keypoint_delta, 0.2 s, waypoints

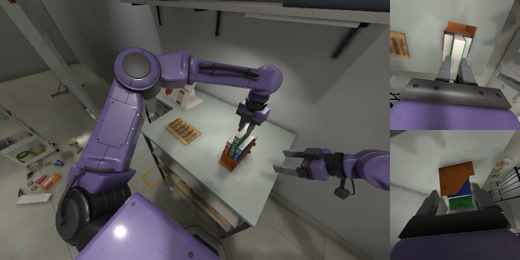R 321 424 242, -49 71 51, -72 -1 -69, 80. L 203 388 360, 1 100 0, 69 -1 -72, 23. Base. Camera 1395, 0 73 68, 100 0 0

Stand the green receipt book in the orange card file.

R501501499499499502500499501 L500541499484501516514500485 B500500500
